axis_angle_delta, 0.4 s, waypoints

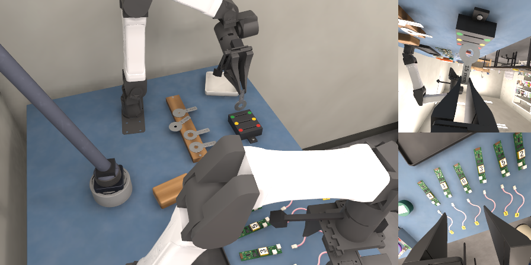R 397 -293 121, -1 2 -100, 3 100 2, 75. L 385 208 118, 16 -89 -42, 98 18 0, 14. Camera 138 -543 740, 11 69 -71, 99 -16 0

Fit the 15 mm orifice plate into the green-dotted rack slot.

left position: 0.0 -0.2 -1.5; rotation: -0.94 0.31 -0.16 1.9; gripper: 0.4
